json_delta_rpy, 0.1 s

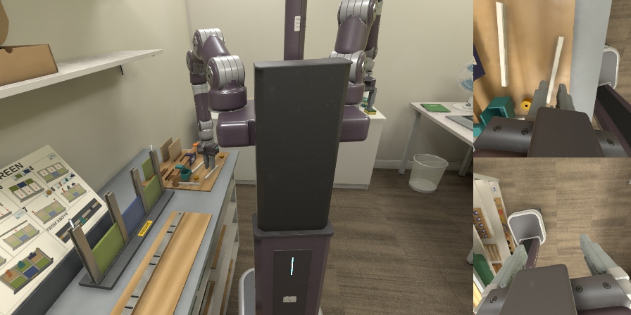R 297 -356 333, 0 0 -100, 0 -100 0, 94. L 329 312 56, 0 0 -100, -40 -92 0, 20. Base. Camera -781 145 683, 88 3 -47, 0 -100 -5

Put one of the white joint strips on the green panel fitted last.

{"right": {"position": {"x": 0.4, "y": 0.0, "z": -0.1}}, "left": {"position": {"x": 0.5, "y": 0.1, "z": -7.0}, "rotation": {"roll": -0.1, "pitch": -0.1, "yaw": 0.1}}}
